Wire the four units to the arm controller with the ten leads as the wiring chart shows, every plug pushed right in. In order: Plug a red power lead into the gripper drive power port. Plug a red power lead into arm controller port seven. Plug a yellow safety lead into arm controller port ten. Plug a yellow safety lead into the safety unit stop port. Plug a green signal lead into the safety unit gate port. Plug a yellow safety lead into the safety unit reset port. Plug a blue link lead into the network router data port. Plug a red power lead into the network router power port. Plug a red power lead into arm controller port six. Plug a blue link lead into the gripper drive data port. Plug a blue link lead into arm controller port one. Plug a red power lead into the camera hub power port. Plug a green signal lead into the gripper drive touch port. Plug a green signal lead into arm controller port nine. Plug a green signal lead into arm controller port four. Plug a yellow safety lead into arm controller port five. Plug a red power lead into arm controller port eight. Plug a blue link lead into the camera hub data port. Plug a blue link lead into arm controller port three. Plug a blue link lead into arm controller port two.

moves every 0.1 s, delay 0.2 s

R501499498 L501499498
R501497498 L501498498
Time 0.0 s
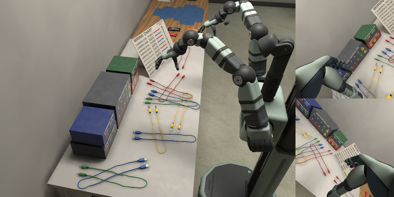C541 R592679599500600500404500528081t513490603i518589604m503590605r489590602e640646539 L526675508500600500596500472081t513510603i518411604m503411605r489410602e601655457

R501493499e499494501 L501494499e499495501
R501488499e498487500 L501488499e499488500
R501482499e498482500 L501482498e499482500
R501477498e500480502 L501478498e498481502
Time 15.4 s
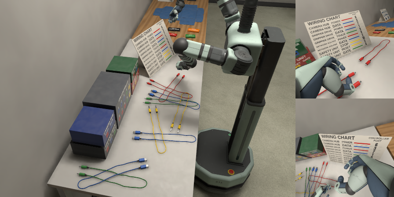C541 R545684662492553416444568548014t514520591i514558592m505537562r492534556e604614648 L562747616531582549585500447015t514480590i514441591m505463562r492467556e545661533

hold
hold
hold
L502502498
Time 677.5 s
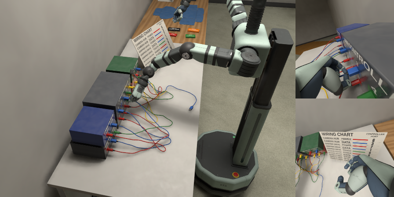C541 R551683660491552415444568548014t514520591i514558591m506536562r492534555e637641678 L472745528444583508508496600000t512468590i516456591m506462553r492464547e553669535

Lt502509500i498487500m500501508r500502507
Lt502511501i498486501r500502507
Lt501512502i498488501r500501504
Lt501509501i499495500m499500503r500500502
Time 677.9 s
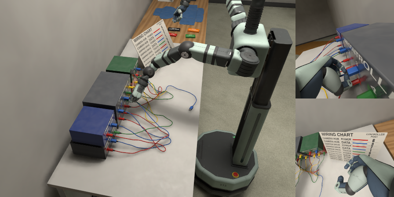C541 R551683660491552415444568548014t514520591i514558591m506536562r492534555e637641679 L472745528444582508509496600007t514474589i515446591m506463560r492466553e553667534

Lt500502500i500499500
R502500499 L502499499m500500501
R507505499502499501500 L505495498t500498500
R513511500505499502500 L509490497
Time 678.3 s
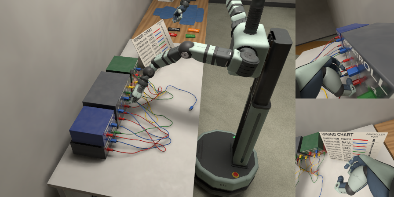C541 R551683660491552415444568548014t514520591i514558591m506536562r492534555e637641679 L472745528444582508509496600017t514481591i514441591m505463562r492466555e553667534

R522521502508498504500 L516483496
R530530503510497505500e525535513 L520477494
R534535503511496506500e527551514 L520474493502502500500
R534536503512496506500e524558510 L518474494504506499500
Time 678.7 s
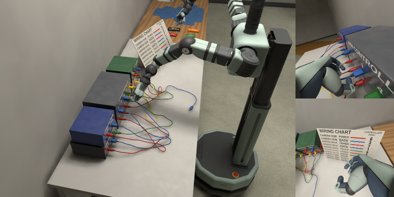C541 R560693661491561421439559553014t514520591i514558591m506536562r492534555e647651683 L478738527444582508509496600015t514480591i514441592m505463562r492466555e554656532

R534537503511496506500 L514474493506510498500
R534536503510496507500e531555496 L511475490508513497500
R533535502510496508500e534550489 L513475489510514497500
R534536502510496507500e541544482 L515473488510514497500
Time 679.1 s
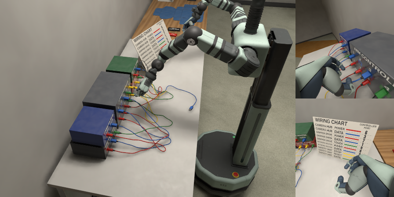C541 R572708663489571430431545557014t514520591i514558591m506536562r492534555e656672685 L484728525447582520520489597015t514480591i514441592m505463562r492466555e556642523

R535536502509496508500e544534476 L516471488510515497500
R534536503509496508500e550524470 L518472487509515497500
R534537504509496509500e552515464 L519472486509515496500
R534537504508496510500e550515457 L519472485510515495500
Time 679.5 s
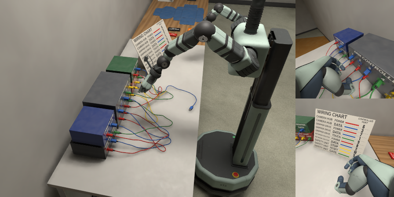C541 R587724665483578440423528558014t514520591i514558591m506536562r492534555e674692677 L491716521457579543540474588015t514480591i514441592m505463562r492466555e564627503

R534536503508496510500e542518453 L520472485510515495500
R532534502507496510500e534510457 L520473485509515495500
R524526502505497508500e525498470 L520475486508515495500
R515517502504498505500e515493484 L519475486509515495500
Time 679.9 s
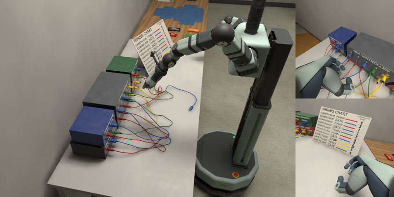C541 R601741667474582449417508555014t514520591i514558591m506536562r492534555e696700659 L500703516474574562557459572015t514480591i514441592m505463562r492466555e578620481

R507508501e507496493 L517476487509515494500
Re502498499 L516478487508515494500
L515481488508515494500
L514482490508515494500
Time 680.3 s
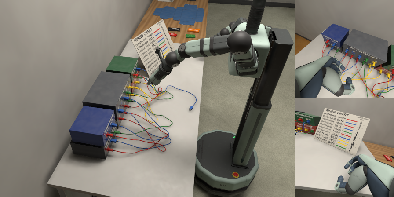C541 R607747668469582452415500553014t514520591i514558591m506536562r492534555e703699650 L509692510496566575568447551015t514480591i514441592m505463562r492466555e590621466

L512484492507514493500
L510487493506513493500
L507491496505511495500
L504495497504507497500
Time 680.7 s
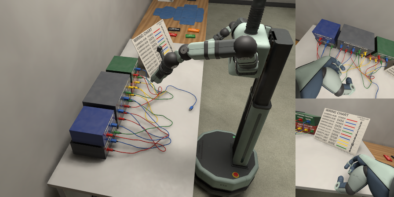C541 R607747668470582452415500553014t514520591i514558591m506536562r492534555e703698650 L516685506519557580571436529015t514480591i514441592m505463562r492466555e594623461

L503498498502503499500
L502499499
hold
hold
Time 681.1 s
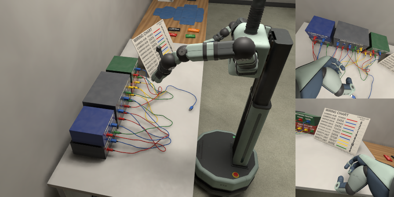C541 R607747668470582452415500553014t514520591i514558591m506536562r492534555e703698650 L517683505529552580571432519015t514480591i514441592m505463562r492466555e593625460

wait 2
L501500500
R501499501 L501500501
hold
R501500500
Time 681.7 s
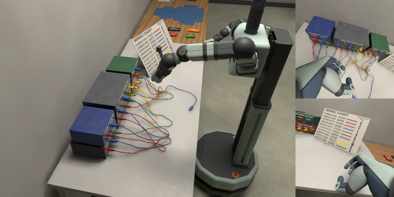C541 R607747668470582451415500553014t514520591i514558591m506536562r492534555e703698650 L517683505528553580571432520015t514480591i514441592m505463562r492466555e593625460

hold
L501499499
B500502500
B500507500
B500513500
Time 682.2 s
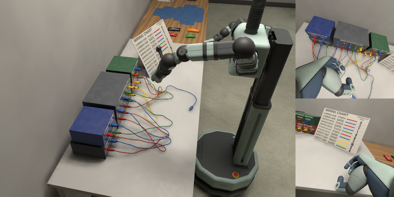C541 R607747668470582451415500553014t514520591i514558591m506536562r492534555e703698650 L517683505528553580571432520015t514480591i514441592m505463562r492466555e593625460

B499521500
B499528500
B499535500
B499541500
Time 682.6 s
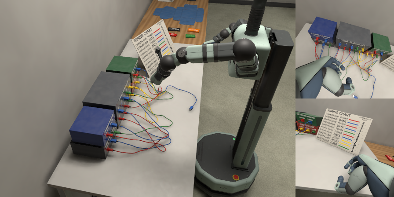C541 R605748662470582451415501553014t514520591i514558591m506536562r492534555e702698645 L516683499529553580571432520015t514480591i514441592m505463562r492466555e592625455

B499546500
R500499499 B499551500
B499555500
B499558500
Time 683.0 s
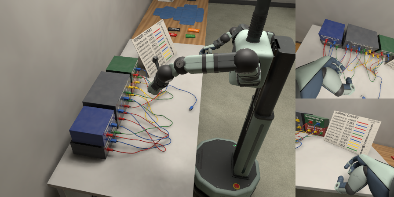C541 R602747643470582451415500553014t514520591i514558591m506536562r492534555e699698628 L512683480528553580571432520015t514480591i514441592m505463562r492466555e588625437

B499562500
B499565500
B498566500
B498566501
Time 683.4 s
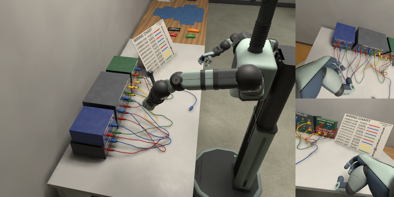C541 R596747617470582451415500553014t514520591i514558591m506536562r492534555e694698602 L507683454528553580571432520015t514480591i514441592m505463562r492466555e583624412

B499567501
B499566500
B499565500
B499562500
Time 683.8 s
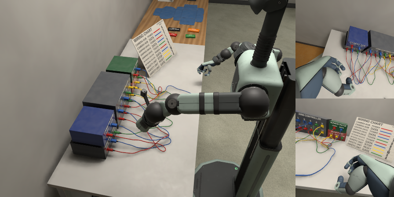C541 R590747587470582451415500553014t514520591i514558591m506536562r492534555e688698573 L501683424528553580571432520015t514480591i514441592m505463562r492466555e577624383

B498559500
B498555500
B499550500
B499546500
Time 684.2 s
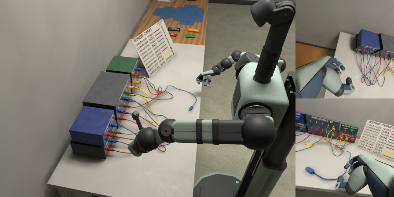C541 R585747560470582452415500553014t514520591i514558591m506536562r492534555e682698545 L495683396528552580571432519015t514480591i514441592m505463562r492466555e572625355

B499539500
L501499502 B500533500
B500528500
B499521500
